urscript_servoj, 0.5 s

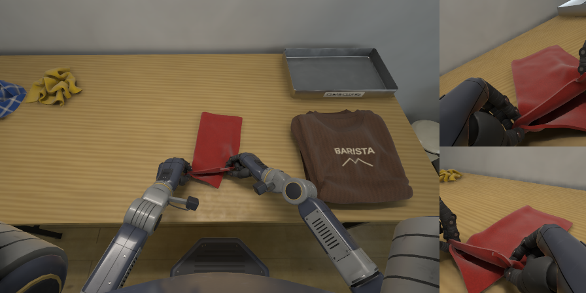R joints -57 -25 34 101 59 -30 -10, 374 -32 831, 1 64 -77, 96 22 20, 0, tips 15 48 123, 17 64 124, 6 45 66, -10 41 59, -22 41 53. L joints -19 -31 1 111 -9 -24 28, 371 104 830, 30 -25 -92, -95 0 -31, 2, tips 15 -37 124, 22 -55 126, 4 -53 125, -13 -57 122, -29 -57 110. Torso joints 639. Base. Head 0 60. Camera 98 0 1483, 50 0 -87, 0 -100 0
servoj([-0.9949, -0.4324, 0.5871, 1.7560, 1.0284, -0.5227, -0.1668]) # right
rq_move(255) # right
set_thumb([0.015, 0.048, 0.123]) # right
set_index([0.017, 0.064, 0.124]) # right
set_middle([0.006, 0.045, 0.066]) # right
set_ring([-0.010, 0.041, 0.059]) # right
set_little([-0.022, 0.041, 0.053]) # right
servoj([-0.3384, -0.5393, 0.0131, 1.9431, -0.1656, -0.4180, 0.4952]) # left
rq_move(250) # left
set_thumb([0.015, -0.037, 0.124]) # left
set_index([0.022, -0.055, 0.126]) # left
set_middle([0.004, -0.053, 0.125]) # left
set_ring([-0.013, -0.057, 0.122]) # left
set_little([-0.029, -0.057, 0.110]) # left
set_torso([0.639])
set_base([0.000, 0.000, 0.0000])
set_head([0.0002, 1.0503])

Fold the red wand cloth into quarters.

servoj([-0.9948, -0.4328, 0.5874, 1.7569, 1.0274, -0.5235, -0.1652]) # right
rq_move(197) # right
set_thumb([0.015, 0.021, 0.125]) # right
set_index([0.015, 0.073, 0.125]) # right
set_middle([0.006, 0.043, 0.074]) # right
set_ring([-0.010, 0.041, 0.066]) # right
set_little([-0.021, 0.040, 0.058]) # right
servoj([-0.3406, -0.5398, 0.0152, 1.9439, -0.1631, -0.4184, 0.4942]) # left
rq_move(158) # left
set_thumb([0.015, -0.021, 0.125]) # left
set_index([0.021, -0.073, 0.125]) # left
set_middle([0.004, -0.073, 0.126]) # left
set_ring([-0.012, -0.073, 0.122]) # left
set_little([-0.027, -0.075, 0.109]) # left
set_base([0.000, 0.000, -0.0002])
set_head([-0.0014, 1.0505])
